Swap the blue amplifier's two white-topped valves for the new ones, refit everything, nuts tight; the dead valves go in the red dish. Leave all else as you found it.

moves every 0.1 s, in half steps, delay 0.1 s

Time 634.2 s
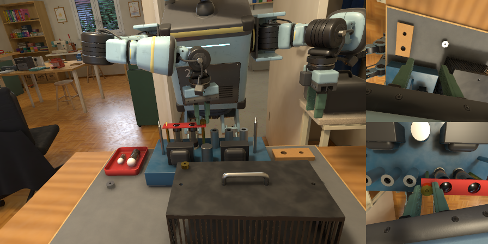C524 R513588430500600500400500495021e437520432 L592576404500600500488500401050e655528447

R500500500500612500500
R500500500500612500500
R500500500500612500500e502492501
R500500500500612500500
R500500500500612500500
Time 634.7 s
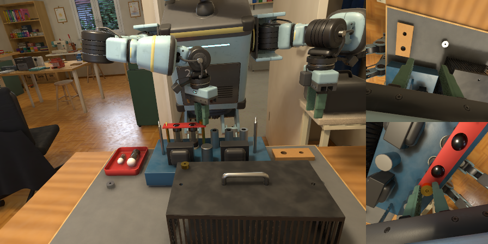C524 R513588430500600500444500583021e437518432 L592576404500600500488500401050e655528447

R500500500501612498500e504494501
R501500498501612498500
R501500498500612500500e502492501
R501500498502608501500
R501500498500582500500e502492501
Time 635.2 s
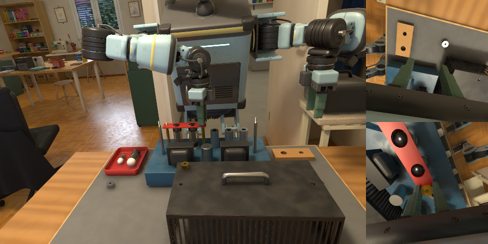C524 R513588430500600500543500590021e438516432 L592576404500600500488500401050e655528447

R501500498500556500500
R501500498501544498500
R501500498501542498500
R501500498500540500500e502494501
R501500498500540500500
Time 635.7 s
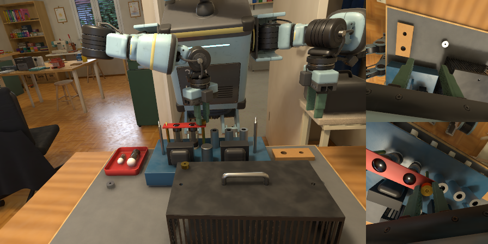C524 R513588430500600500585500553021e438515432 L592576404500600500488500401050e655529447

R501500498500540500500
R501500498500540500500
R501500498500540500500
R501500498500540500500e504490501
R501500498500540500500
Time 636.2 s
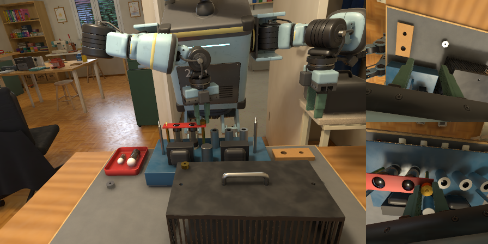C524 R513588430500600500598500518021e438514432 L592576404500600500488500401050e655528447

R501500498500540500500
R501500498500542500500
R501500498500540500500
R501500498500532500500
R500500500500498500500
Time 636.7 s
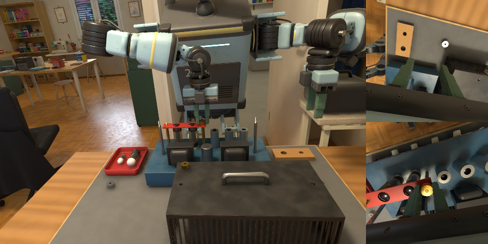C524 R513588430500600500599500483022e438513433 L592576404500600500488500401050e655528447

R500500500500486500500
hold
hold
hold
R500500500500498500529
hold
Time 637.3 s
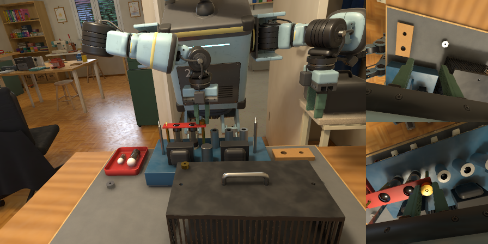C524 R513588429500600500599500484022e438513433 L592576404500600500488500401050e655528447

hold
hold
hold
R500486500
R499468496
